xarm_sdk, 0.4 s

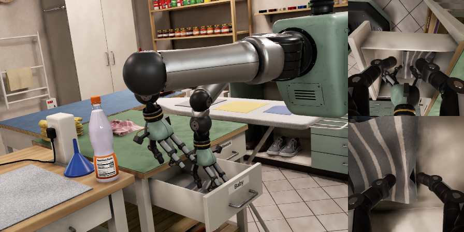R 430 142 771, 1 3 -100, -100 3 -1, 28, tips 0 -24 145, 23 103 129, 0 22 147, -23 102 129. L 426 325 933, -1 -18 -98, 100 -4 0, 26, tips 0 23 145, 23 -103 129, 0 -21 146, -23 -103 129. Base. Camera -382 1098 1347, 68 -70 -24, -73 -67 -10
right.set_servo_cartesian([429.9, 142.3, 770.5, -179.6, 1.9, -92.0])
right.set_gripper_position(191)
right.move_thumb(0.0, -23.7, 145.1)
right.move_index(23.0, 102.8, 129.1)
right.move_middle(0.0, 22.4, 146.7)
right.move_ring(-23.0, 102.3, 129.4)
left.set_servo_cartesian([425.8, 324.9, 933.0, 179.9, 10.2, 87.6])
left.set_gripper_position(175)
left.move_thumb(0.0, 22.7, 145.0)
left.move_index(23.0, -102.5, 129.2)
left.move_middle(0.0, -21.0, 146.4)
left.move_ring(-23.0, -102.7, 129.1)
base.move(0.0, 0.0, 0.0)

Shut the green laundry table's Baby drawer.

right.set_servo_cartesian([430.0, 142.0, 786.7, -179.6, 1.9, -92.0])
right.set_gripper_position(194)
right.move_thumb(0.0, -23.8, 145.1)
right.move_index(23.0, 102.8, 128.6)
right.move_middle(0.0, 22.5, 146.6)
right.move_ring(-23.0, 102.4, 129.3)
left.set_servo_cartesian([404.7, 338.6, 924.4, 176.2, 14.0, 86.8])
left.set_gripper_position(178)
left.move_thumb(0.0, 22.6, 145.4)
left.move_index(23.0, -102.1, 130.1)
left.move_middle(0.0, -21.4, 146.7)
left.move_ring(-23.0, -102.1, 129.4)
base.move(-0.1, 0.0, 0.0)
